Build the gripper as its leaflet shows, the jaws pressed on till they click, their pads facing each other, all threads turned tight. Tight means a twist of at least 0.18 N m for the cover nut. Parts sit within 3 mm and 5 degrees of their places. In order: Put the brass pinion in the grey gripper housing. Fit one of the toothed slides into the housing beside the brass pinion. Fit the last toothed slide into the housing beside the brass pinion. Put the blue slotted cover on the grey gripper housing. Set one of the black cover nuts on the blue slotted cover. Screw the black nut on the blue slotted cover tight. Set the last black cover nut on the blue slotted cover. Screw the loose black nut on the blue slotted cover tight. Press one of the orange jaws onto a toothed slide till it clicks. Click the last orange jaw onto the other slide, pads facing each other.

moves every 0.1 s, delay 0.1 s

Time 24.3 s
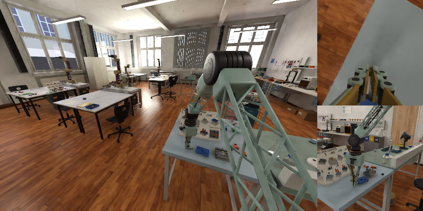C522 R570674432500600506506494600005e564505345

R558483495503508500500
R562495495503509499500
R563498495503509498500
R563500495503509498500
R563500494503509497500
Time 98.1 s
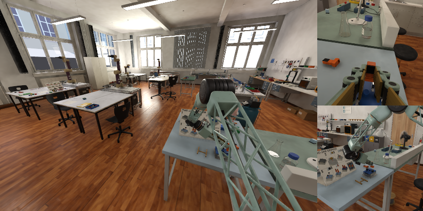C522 R641662420580550468463499407019e567534365

R500501500
R500505501
R501509501
R501510501
R500508500
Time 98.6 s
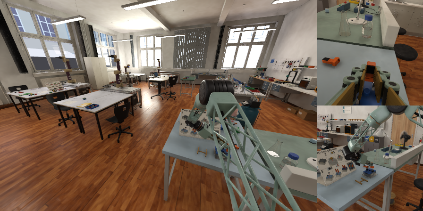C522 R641664420580550468463499407019e567536366

R499506500
R500505500
R500505500
R500504500
R500504500
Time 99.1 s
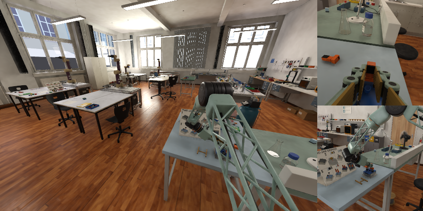C522 R641667420580550468463499407019e567539367

hold
hold
R500498499
R500492499
R501486499
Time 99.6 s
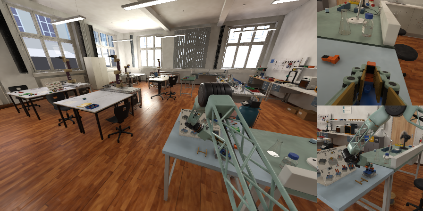C522 R641667420581549467463499407019e566539367

R500486500
R500491501
hold
hold
hold
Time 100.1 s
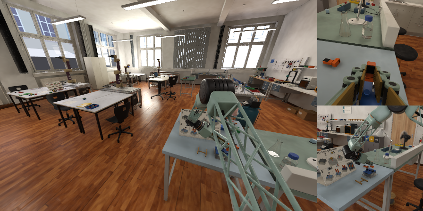C522 R641662420580550468463499407019e567535365

R500505499
R501510499
R501511500
R501508500
R500506500
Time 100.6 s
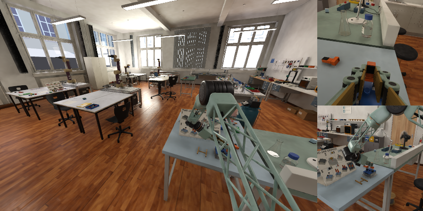C522 R641665420580550468463499407019e567537366

R500505500
R500505500
R500504500
R500503500
hold
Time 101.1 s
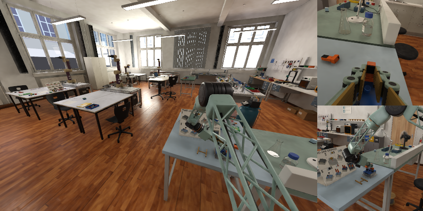C522 R641668420580550468463499407019e567539367

hold
R500503500
R500505500
R501507500
R501506500
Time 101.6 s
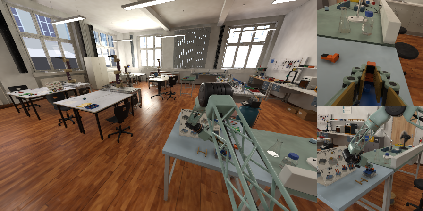C522 R641669420580550468463499407019e567540368

R501506499
R501508499
R501510499
R501511499
hold
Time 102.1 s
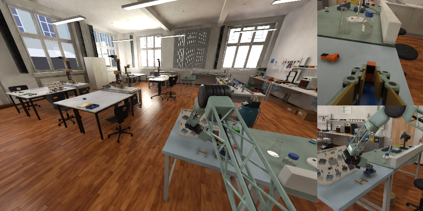C522 R642670420581549467463499407019e567542369

R502511498
hold
hold
R500506499
R499503499
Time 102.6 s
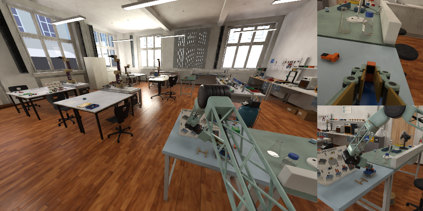C522 R642670421581548467463499407019e567542369

R498499500
R498497500
R498497500
hold
hold
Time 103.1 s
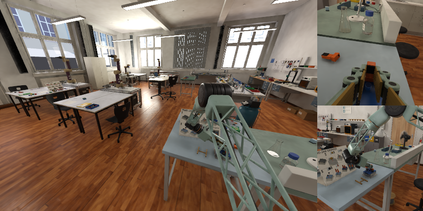C522 R641670420581550468463500407019e567540368

R499498500499500500512
hold
hold
R499498500500501501500
hold
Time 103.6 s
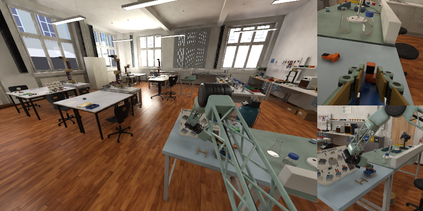C522 R641669420581550468463500407031e566540368

hold
hold
hold
hold
R500492500
R500482500500499500500
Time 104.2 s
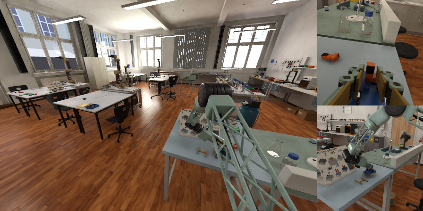C522 R641669420580550467463500407031e567540368

R502469501503497500500
R505462503507494500500
R512464506509486502500
R518475510509477504500
R521489513509473508500
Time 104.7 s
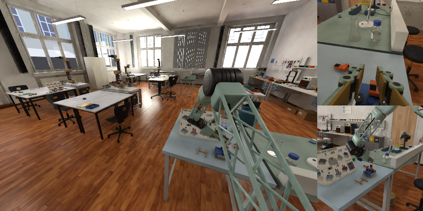C522 R644653423583553485477508403031e567523358

R522497514509472511500
R522500514509473514500
R522501513509475516500
R521501513507477518500
R522501512506478519500
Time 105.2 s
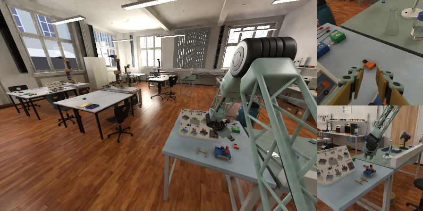C522 R656651430568567530519523405031e580501338

R522500513505478519500
R522501511503479518500
R517501508501484513500
R512499507501489509500
R508497508501492506500
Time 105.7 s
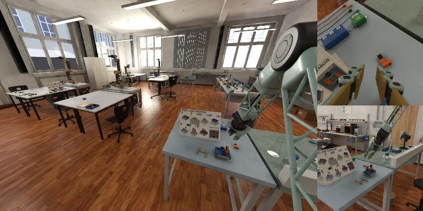C522 R665652435533580551541536416031e604495324

R510498507500493505500
R509498506499493505500
R510498507499492505500
R513497511496488506500
R518499512494484507500
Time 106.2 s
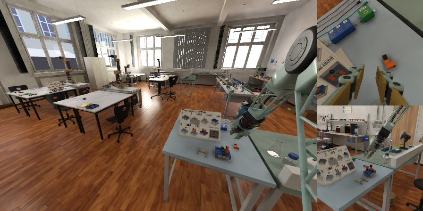C522 R669652438520582553548538421031e611496322

R522500512491480507500
R523500513489479506500
R522502514486480502500
R522504513484481499500
R521511512482484496500
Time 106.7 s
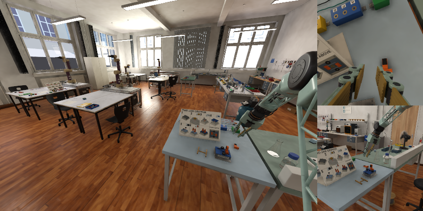C522 R680652444497593536571527435031e625510328

R519520511482488494500
R515528511483490494500
R511537508486493494500
R508545506489496496500
R502547504493498498500
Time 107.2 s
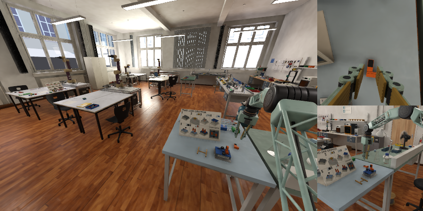C522 R690664447500600505583503445031e631539346

R500541503496499500500
R498528501
R499515501500500500500
hold
R500501501
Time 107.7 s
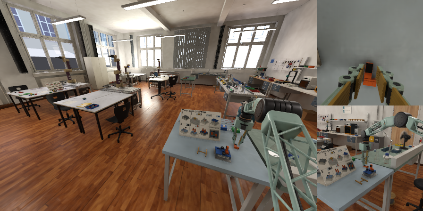C522 R690680448499600499584500446031e633556354

hold
hold
R499509501
R497516501
R497519501
R499513500
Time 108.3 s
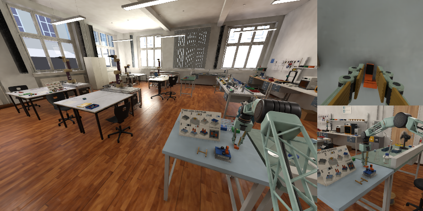C522 R689683449499600499584500446031e633557354

R500507499
hold
hold
hold
R500500500500501500469
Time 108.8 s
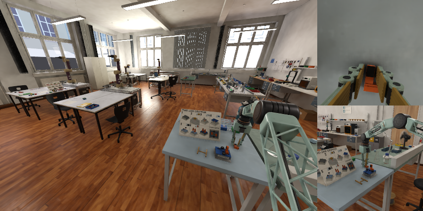C522 R689687448500600499584500446031e633558355

hold
R500500500500500500500
hold
hold
hold
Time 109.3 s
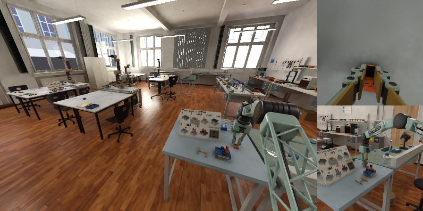C522 R689687448500600499584500445019e633558355

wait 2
R500493500500498500500
R499487499500494500500
R497486495500485500500
R495492491500475500500
R493496489500467500500
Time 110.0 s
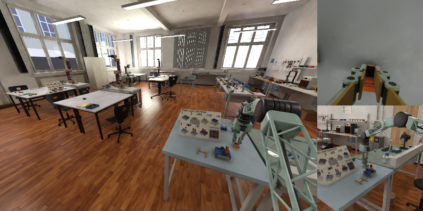C522 R688683448500600499589500455019e633555354

R493497488499464500500
R493499487499463500500
R493500487499462501500
R492499487499462501500
R492500487499463500500
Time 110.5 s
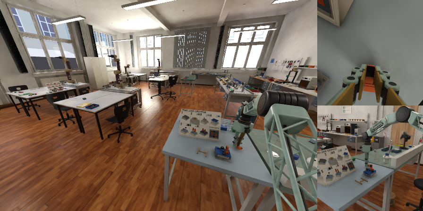C522 R685682441501600499598500519019e630545351

R492500487499463500500
R493499488500463500500
R494500489499467501500
R495500491499472501500
R497505494499483501500
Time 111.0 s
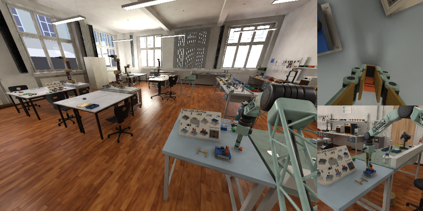C522 R681682434501600500561500579019e628537347

R498509498500493500500
R499511499
R500512500
hold
R500503500
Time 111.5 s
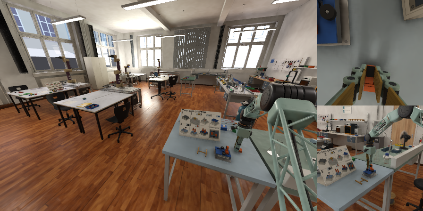C522 R680686433501600500552500585019e629538348

hold
hold
R500500500500500500514
hold
hold
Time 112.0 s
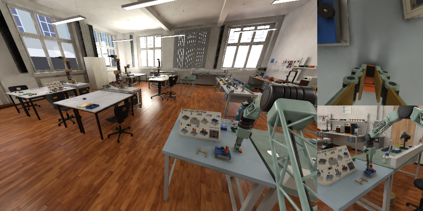C522 R680687433501600500552500585019e629539348

hold
hold
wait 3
R500492500499500499500
R499484501497499497500
R496476502492498491500
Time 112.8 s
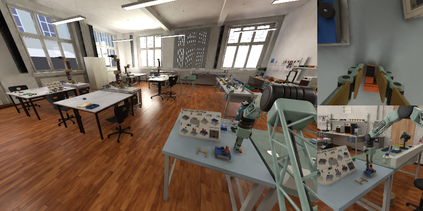C522 R680686433501600499553500585033e628538348

R494475503486498485500
R492483505481498478500
R493493505478499472500
R493501505477500467500
R493500505479500464500
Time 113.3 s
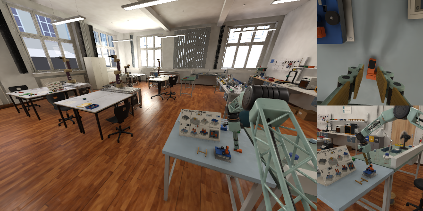C522 R677676435528593477551506586033e613543358

R493499506482500463500
R493499506485499464500
R494501504489499473500
R496504502493498484500
R500508500496499493500
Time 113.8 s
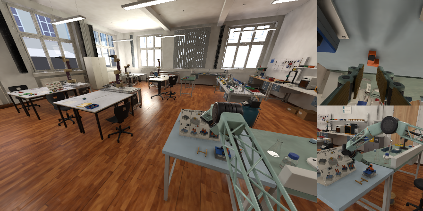C522 R674676437570556455554501584033e592569375

R500511500
R500508500
hold
hold
hold
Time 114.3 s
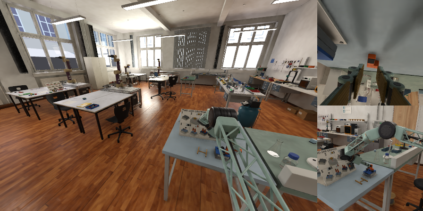C522 R674679437573550454553500585033e590575378

R501509499
R502516499
R502519499
R501513499
R500507500
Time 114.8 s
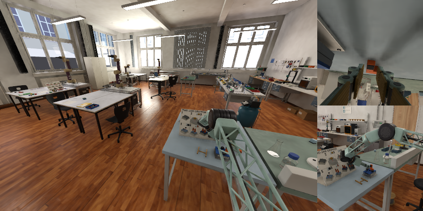C522 R674684437573550454553501585033e590579378

hold
hold
hold
R500500500500500500467
hold
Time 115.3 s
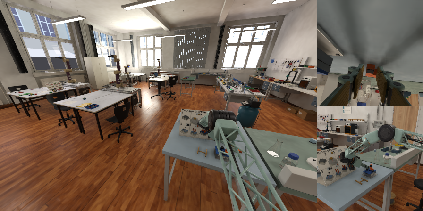C522 R675686437574550454553500585033e590580378

hold
hold
hold
hold
hold
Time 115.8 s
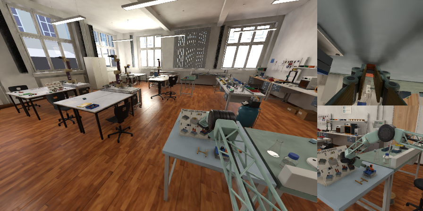C522 R675686437574550454553500585019e590580378

hold
R500492500
R499483500501500501500
R496469498502501506500
R492461496503502512500
R488459494505502521500
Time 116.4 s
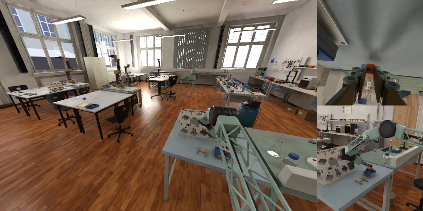C522 R673678436572553455553501585019e590573377

R484462492505502528500
R482464491506502531500
R481464491508501533500
R480463491510500534500
R478461490513499535500
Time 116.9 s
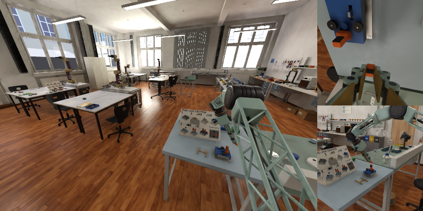C522 R665658432538584462548517586019e598542363

R477463490516498536500
R476475489517497536500
R476488489518498536500
R476498490519500534500
R476498490520501532500
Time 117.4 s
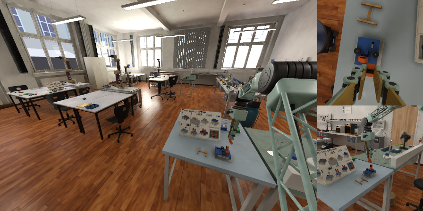C522 R651646426480598493532514594019e617515337

R476498490521503528500
R478499491521505525500
R483502492517505519500
R489508494511505514500
R494520497503503509500
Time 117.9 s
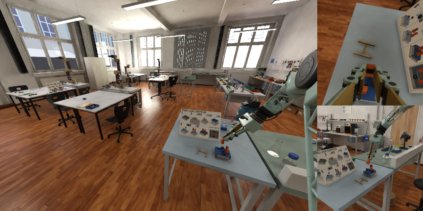C522 R640647421447581524537497593019e629509324

R498529499498501505500
R500526501498499503500
R500516500
R500506499
R499502500500501499500
